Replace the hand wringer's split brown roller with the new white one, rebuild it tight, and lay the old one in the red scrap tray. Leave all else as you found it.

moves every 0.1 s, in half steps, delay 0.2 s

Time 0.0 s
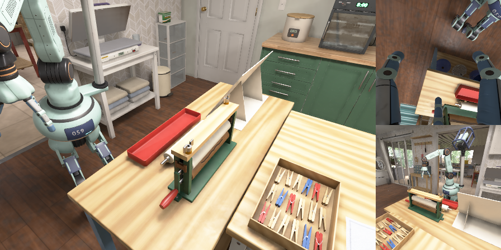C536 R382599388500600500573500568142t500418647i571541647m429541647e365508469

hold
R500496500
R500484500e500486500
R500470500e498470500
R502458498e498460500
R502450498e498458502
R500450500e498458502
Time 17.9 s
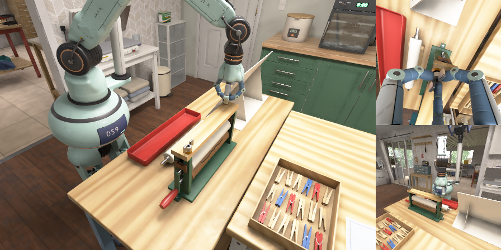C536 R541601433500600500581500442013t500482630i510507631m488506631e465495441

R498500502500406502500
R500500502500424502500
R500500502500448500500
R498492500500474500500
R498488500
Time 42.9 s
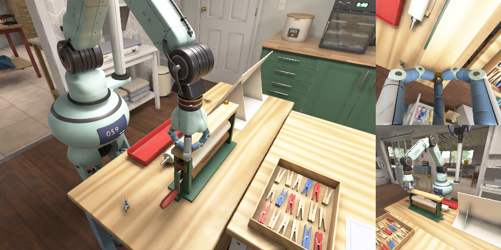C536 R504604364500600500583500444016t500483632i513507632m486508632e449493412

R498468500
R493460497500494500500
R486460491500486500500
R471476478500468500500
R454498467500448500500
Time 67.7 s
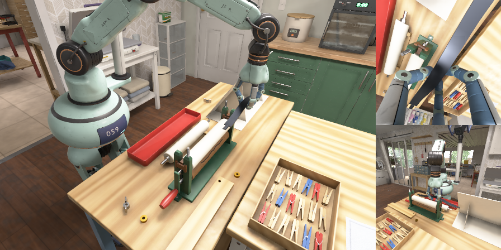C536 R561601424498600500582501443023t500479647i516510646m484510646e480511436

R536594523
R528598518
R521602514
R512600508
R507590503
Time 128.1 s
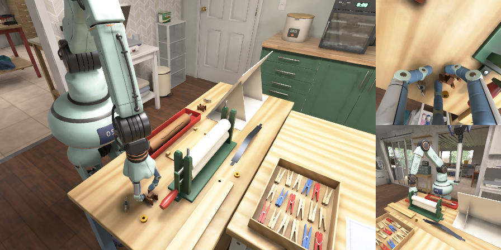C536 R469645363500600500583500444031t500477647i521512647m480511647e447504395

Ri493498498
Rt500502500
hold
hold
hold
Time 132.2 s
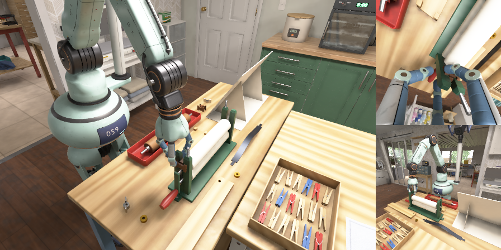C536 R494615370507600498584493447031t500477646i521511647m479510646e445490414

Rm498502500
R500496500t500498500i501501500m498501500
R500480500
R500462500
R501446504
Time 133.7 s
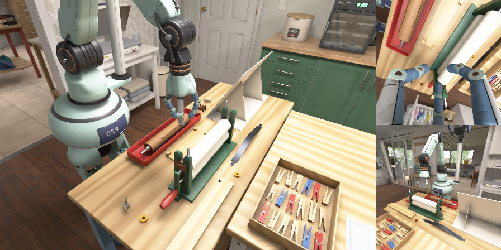C536 R500598404504600497584495446043t500470647i525515647m474515646e437479435

R519522606
R519524608504500501500
R521526608504500501500
R518528604502500502500
R518530604502500502500
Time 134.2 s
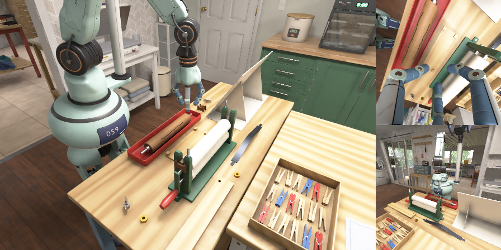C536 R505603433503600498584497445043t500470647i525515647m474515646e442480443

R518532604502502502500
R520534604502502502500
R520536604
R518540604504500501500
R517542601
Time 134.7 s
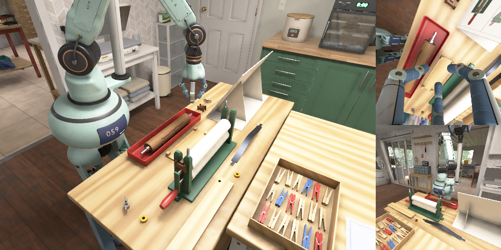C536 R510612462501600498583499445043t500470647i525515647m474515646e453485454

R519544600502502502500
R519548598
R516554595
R514556583
R512554565
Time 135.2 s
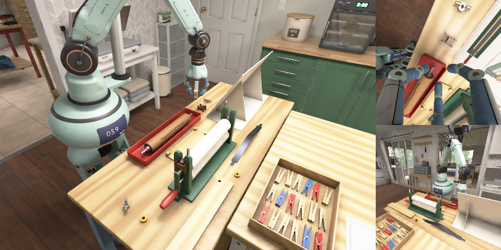C536 R515624489499600499583500444043t500470647i525515647m474515646e465496468

R509546541
R504534520
R501520506
hold
hold
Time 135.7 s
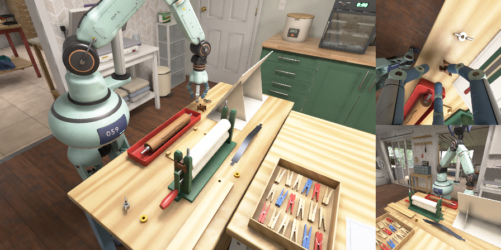C536 R517636502499600499583500444043t500470647i525515647m474515646e471504476

R500500500
hold
hold
R502516500
R502532500
R502534500
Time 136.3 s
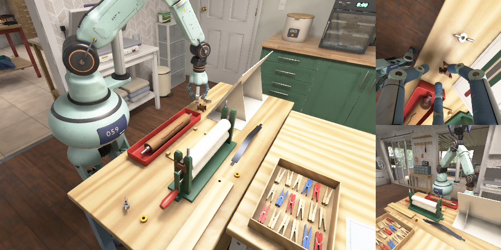C536 R517637502499600500583500444043t500470647i525515647m474515646e471505476

R500528500t500505500i496497500m504498500
R500522500
R500518500t500505500i496497500m504498500
Rt500505500i495498500m504498500
R500502500t500504500i496498500m504498500
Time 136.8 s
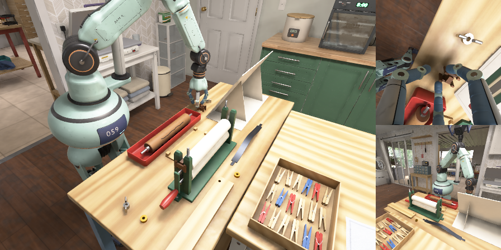C536 R517645502499600500583500444034t500475647i521512647m478513647e475510478

Rt500501499i498499499m501499499
Rt500503498i495497497m505497497
Ri494498497
Ri494498498m506498498
hold
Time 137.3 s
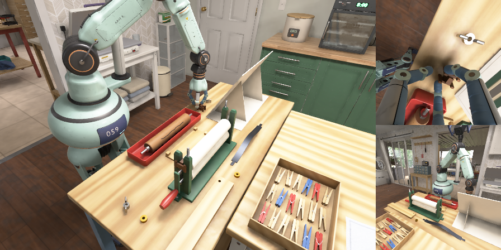C536 R517645502500600500583500444027t500481645i519509646m479510646e475510478

Rt500501500
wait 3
R500482500
R500458498
R504430489
R507412476
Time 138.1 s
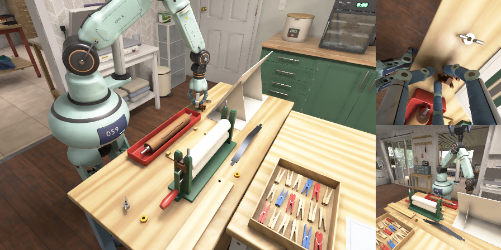C536 R517642502500600500583500444026t500482645i519509646m479510646e473507477

R512406461
R517410447
R521416436
R524422429498500500500
R525430425498500498500
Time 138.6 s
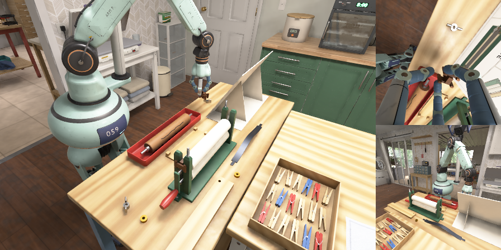C536 R520618492500600500583500444026t500482645i519509646m479510646e462493466

R528434418
R529438414
R528444412498500498500
R530450410
R531454405498500498500
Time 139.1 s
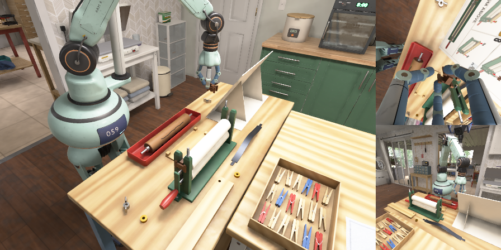C536 R527600470501600500583499444026t500482645i519509646m479510646e456487454

R531462405
R531470405498500498500
R528482412
R523494426
R516508452
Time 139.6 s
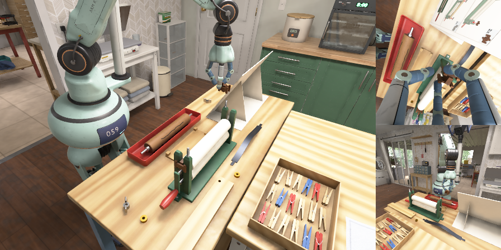C536 R536589444503600499583497444026t500482645i519509646m479510646e456488445

R509518474
R504514489
hold
hold
hold
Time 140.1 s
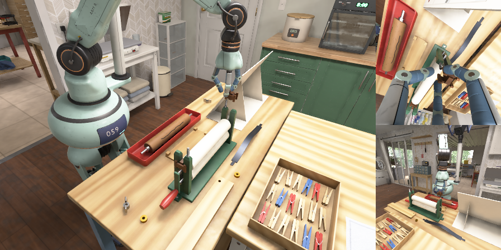C536 R539591434502600499583497444026t500482645i519509646m479510646e459490442

hold
R498514502497502495500
R498530502494504491500
R498540502494502493500
R500548502
R500550500
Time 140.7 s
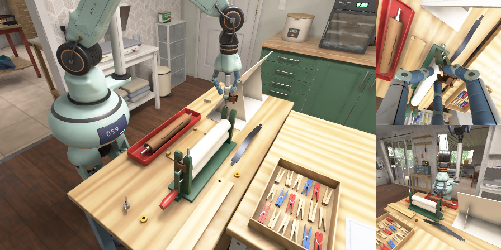C536 R539596435506600496582492443026t500482645i519509646m479510646e459490443

R500548500
R500546500
R500544500
R500536502
R500528502
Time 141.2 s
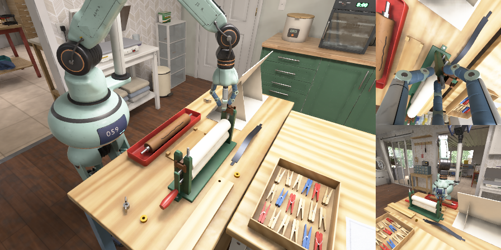C536 R539609435507600495582492443026t500482645i519509646m479510646e465495442

R500520502
R500516502
Rt500497501i497501499m504500499
R500502500500498500500t500493501i502503500m500502500
R500500500t500491502i505505501m498504501
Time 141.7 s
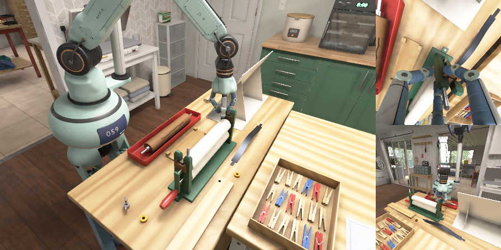C536 R539615435507600495582492443026t500482645i519509646m478510646e467497442

Rt500493501i505505501
Rm498503500
Ri502501500
R500498500t500495500i505502500m495503500
R500484500t500494500i505503500
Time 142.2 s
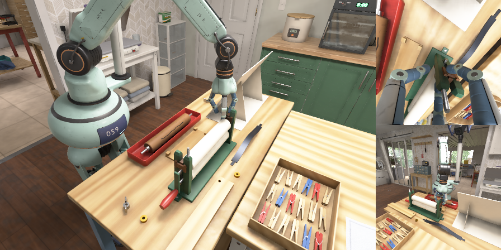C536 R539615435507600495582492444040t500472647i524514647m476514647e468497442

R500466500m496502500
R500448500
R502436500
R506422499i501500500
R510414500
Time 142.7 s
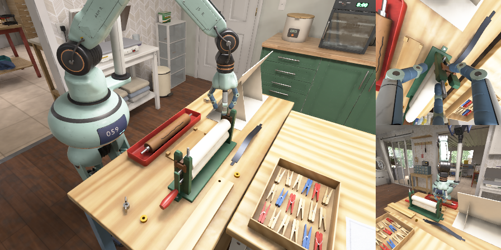C536 R539607435507600495582491444051t500466647i529517647m471517647e463493443

R520418498502500502500
R530436496503500503500
R544466495503500503500
R556496494503500505500
R564532492503500505500
